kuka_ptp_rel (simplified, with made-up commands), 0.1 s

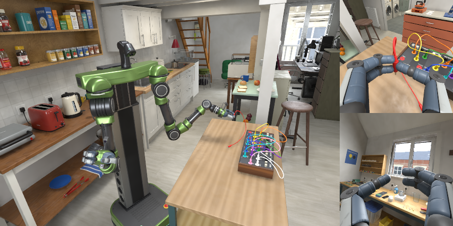R joints 38 2 140 56 -51 28, 510 -471 445, 69 -52 50, -68 -70 22, 22, tips 0 -20 130, 12 19 130, -12 19 131. L joints 59 6 125 44 -75 67, 433 659 209, 51 77 -39, 81 -58 -9, 2, tips 0 8 125, 12 -11 130, -12 -11 130. Torso joints 529. Base. Camera 1151 -691 877, -68 62 -39, 69 72 -5

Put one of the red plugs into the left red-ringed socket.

R: GRIP(21.5)
L: PTP_REL {A1 1.54, A2 2.06, A3 -4.35, A4 4.79, A5 -1.32, A6 -5.65}
L: GRIP(0.0)
